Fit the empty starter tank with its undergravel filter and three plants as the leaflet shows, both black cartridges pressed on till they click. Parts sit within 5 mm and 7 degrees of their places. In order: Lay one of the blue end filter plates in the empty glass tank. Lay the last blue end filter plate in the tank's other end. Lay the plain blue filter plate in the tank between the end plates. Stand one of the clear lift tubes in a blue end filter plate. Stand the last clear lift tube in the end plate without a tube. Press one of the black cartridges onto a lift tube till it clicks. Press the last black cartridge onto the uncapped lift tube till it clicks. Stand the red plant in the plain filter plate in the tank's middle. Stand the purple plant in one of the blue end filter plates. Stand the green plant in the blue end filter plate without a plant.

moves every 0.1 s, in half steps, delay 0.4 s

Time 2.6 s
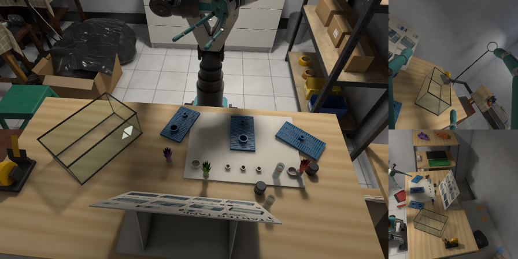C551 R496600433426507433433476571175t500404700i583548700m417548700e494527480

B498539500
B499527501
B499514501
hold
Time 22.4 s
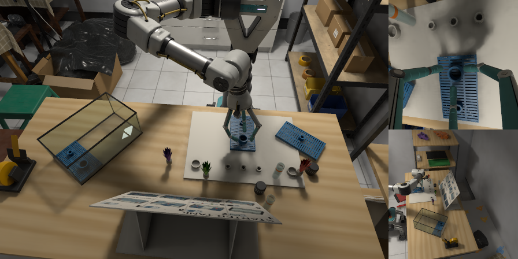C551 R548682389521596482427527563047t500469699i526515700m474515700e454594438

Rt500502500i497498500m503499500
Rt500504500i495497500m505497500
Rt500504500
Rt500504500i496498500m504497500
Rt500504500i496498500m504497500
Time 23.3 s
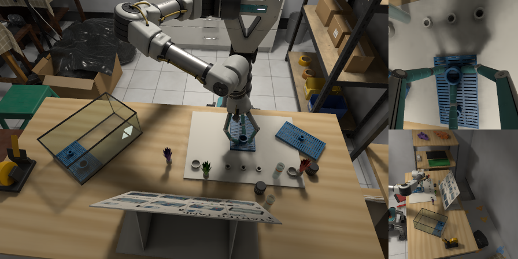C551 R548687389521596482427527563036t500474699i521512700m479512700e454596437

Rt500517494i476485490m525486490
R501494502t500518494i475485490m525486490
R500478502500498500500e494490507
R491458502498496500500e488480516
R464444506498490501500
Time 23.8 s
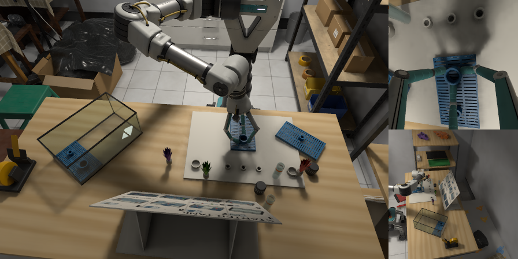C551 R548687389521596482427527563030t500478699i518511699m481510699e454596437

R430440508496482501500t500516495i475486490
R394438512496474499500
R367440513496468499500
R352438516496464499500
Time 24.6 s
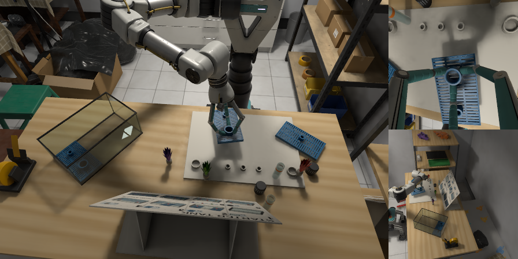C551 R530674390524596483419529550029t500479698i518510699m482511699e442594449

R346440516494462501500
R346438516492462500500
R346438516492462498500e469512577
R344438516492462498500i475487490m524485490
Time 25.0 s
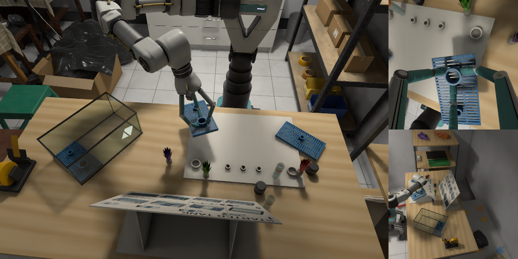C551 R506664393528595485410532531029t500479698i518510699m482511699e428597468

R344438516490462498500
R346438516490462498500
R346438516490464498500
R348440517490464498500
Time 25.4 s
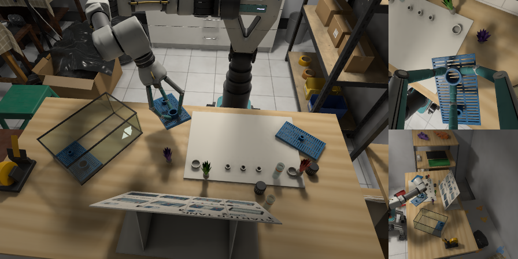C551 R481655395532594487406533511029t500479698i518510699m482511699e421601483

R350448515490464498500e499492504
R364466517490468500500
R383488515492472500500
R421516512494480501500
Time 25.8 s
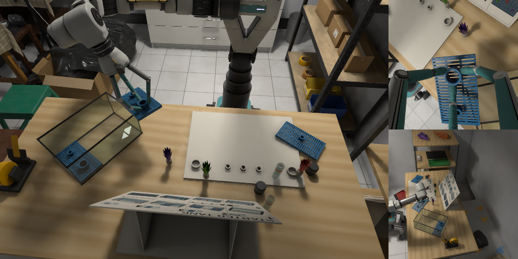C551 R455645397536593489407535490029t500479698i518511699m482510699e419602491

R453534505
R481530504
R495518503500498502500
R501504502
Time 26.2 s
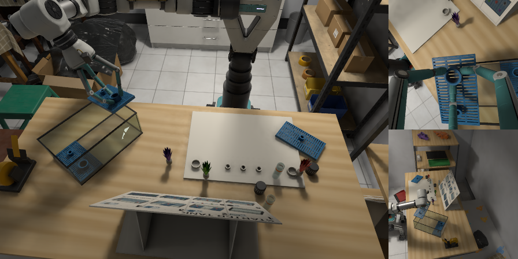C551 R434640400539591491411536472029t500479698i518511699m482510699e418601491

Rm525486490
hold
hold
hold
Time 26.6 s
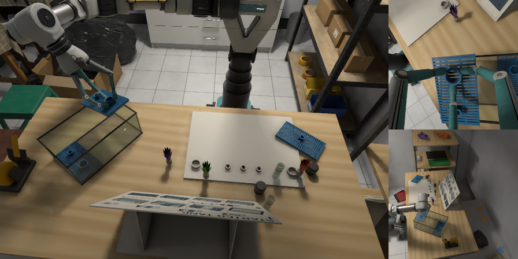C551 R430645400540591491412535469029t500479698i518511699m482510699e418603491

hold
hold
R506496501
hold
hold
R503496503
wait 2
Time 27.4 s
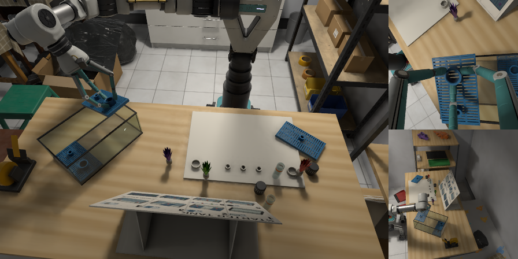C551 R430645400539592492412535469029t500479698i518511699m482510699e418603491

R503510503500504502500
R503526503501508504500
R503550503
R503566503
R504578501503502505500
R504582499504502507500
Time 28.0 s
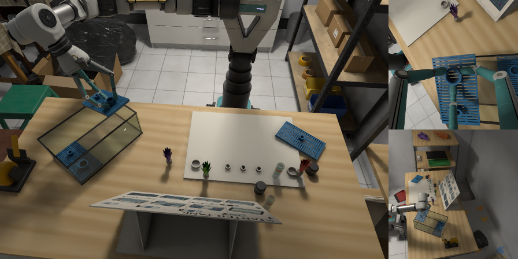C551 R430645400539592491412535469029t500479698i518511699m482510699e418603492

R509582496511500515500
R514582493515500522500e506500465
R516580492521500526500t500515496i475487490m526487490
R516578494521500526500
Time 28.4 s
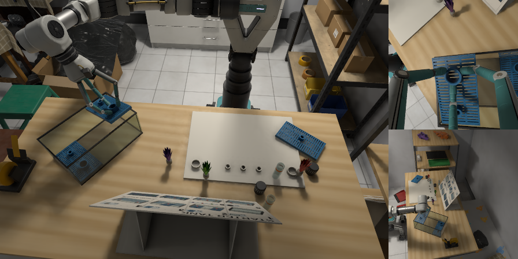C551 R430655400537592491410533472029t500479698i518511699m482510699e417606494

R513576497516500520500
R510572500
R507560504504500507500
R508548510
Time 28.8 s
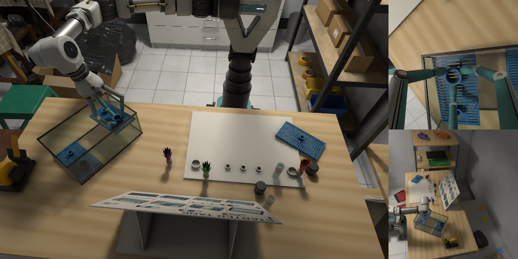C551 R431669399528596498407527475029t500479698i518511699m482511699e418607490

R508536508
R506526508
R505516505
hold
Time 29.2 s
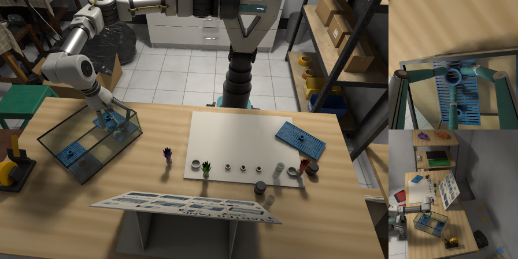C551 R432682399520598505405520476029t500479698i518511699m482511699e419608486

hold
hold
hold
Rt500507498i487493496m513493496
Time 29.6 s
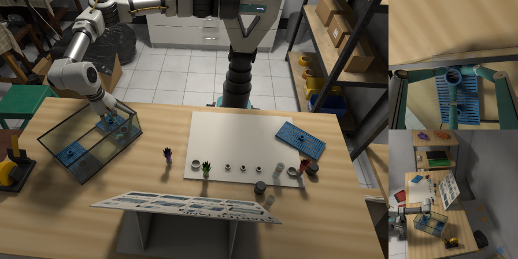C551 R432687400519598505405520476029t500479698i518511699m482511699e419609486

Rt500499500i500500501m500500501
Ri501500500m499500500
Rt500498500i501500499m499500499
Rt500498500i501500499m499500499
Rt500497500i501501500m498501500
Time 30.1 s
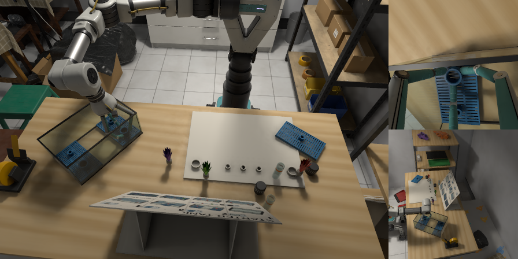C551 R432688400519598505405520476030t500479698i518512699m482511699e419610486

Ri502501500
Rt500498500i501501500
R502486500
R498470500t500499500
R496442499t500499500
R492412498i501500500m498501500
R494386499t500499501i502500500e505466497
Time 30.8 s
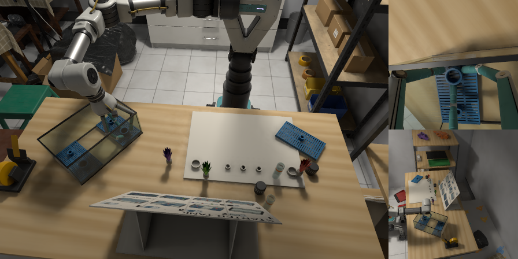C551 R432688400519598506405520476038t500475698i522514699m479513699e419610486

R496370499498500501500m498501500
R519372498493498502500t500499501
R551388500485498503500
R592416502476496505500
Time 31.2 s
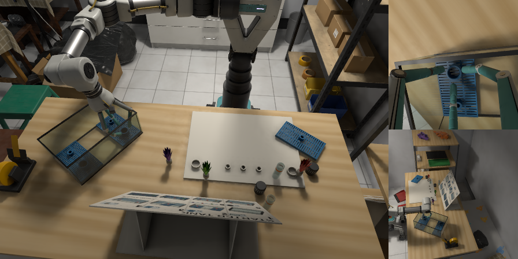C551 R432683400519598506405520476039t500474698i522514699m479513699e419608486

R627450502468494507500
R654478502461494507500
R668500501459494509500e489508538
R676510503457494508500e494506525
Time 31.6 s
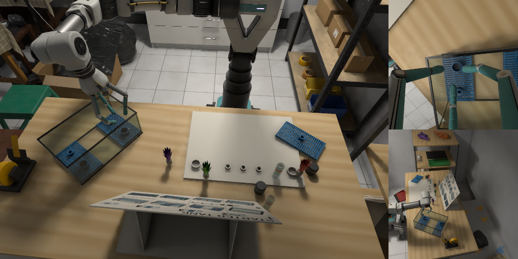C551 R433661399518598502405518475042t500472699i524514699m476514699e419602487

R678514504457492508500e498500508
R678516504459492509500e504492484
R678516504463492510500e512482458
R679516502467492509500e524470428
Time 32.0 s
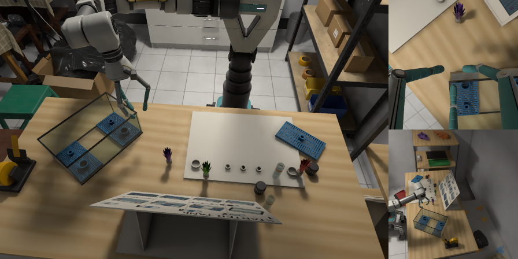C551 R454656398514598483405508470043t500472700i524514699m476514699e418603493

R677518501473492510500
R677518499479492509500
R677518499485492511500
R678516497489492510500e607446338
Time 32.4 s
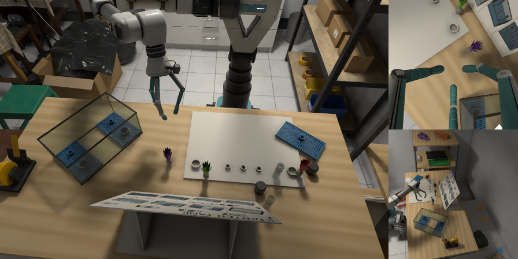C551 R482658396509592462406495466043t500472700i524514699m476514699e419601491

R676516495495492511500e628448337
R677514493500492510500e646452346
R677514493506492510500e656464356
R677514493512492509500e668478374
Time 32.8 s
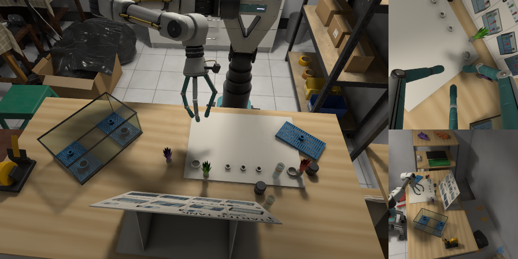C551 R509661395505587451408484463043t500472700i524514699m476514699e427593470

R677514493518492511500e671488389
R677514493522490509500
R675514491526490510500
R675514491529490509500
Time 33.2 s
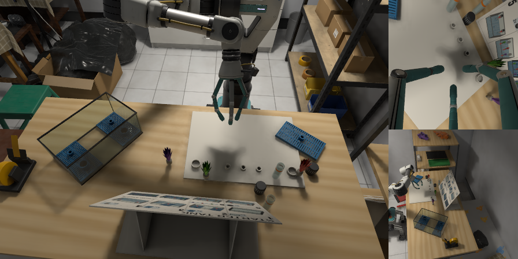C551 R537664393502587450411478460043t500472700i524514699m476514699e450585444

R675514489529490509500
R673516490527490507500
R667518491527492507500
R640526492522492503500
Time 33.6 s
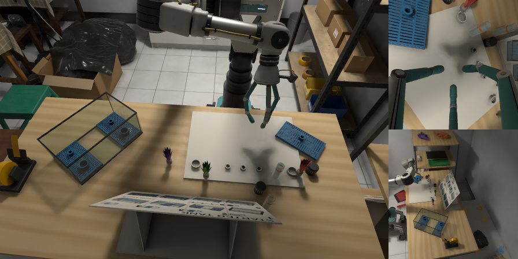C551 R565667392498592460414478453043t500472700i524514699m476514699e479583427

R600536495516494502500
R558536499
R527524500
R510510500500500500500
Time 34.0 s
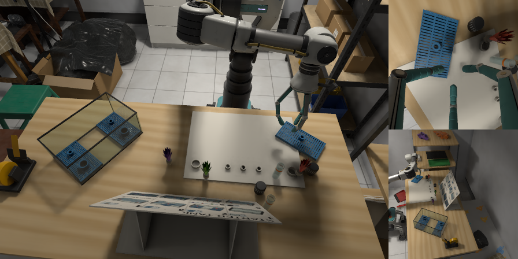C551 R592670391495597476418482446043t500472700i524514699m476514699e508589419

hold
hold
hold
hold
